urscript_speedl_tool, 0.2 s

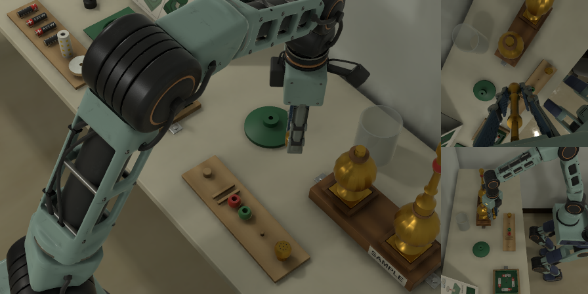R 121 914 740, -1 100 0, -5 0 -100, 30. Base. Camera 1087, 0 79 61, 100 0 0

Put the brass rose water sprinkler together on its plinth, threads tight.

speedl(in_tool([0.204, 0.045, -0.102, 0.00, -0.03, -1.13]), a=5)
rq_move(255)
set_base([0.000, 0.000, 0.00])
